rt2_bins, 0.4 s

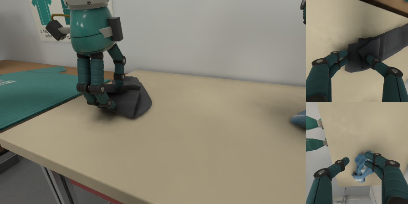R 427 -81 976, 0 1 -100, 100 -1 0, 36, tips 0 -27 146, 12 26 146, -12 26 147. L 414 215 840, 22 3 -97, 97 11 22, 46, tips 0 32 145, 12 -31 147, -12 -30 147. Base. Head 22 26. Camera 183 34 952, 84 33 -43, 37 -93 0

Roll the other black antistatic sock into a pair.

0 128 128 128 128 128 128 182 128 128 128 128 128 128 128 128 128 127 127 116 130 126 128 162 128 128 128 128 128 128 128 127 128 128 128 128 128 128
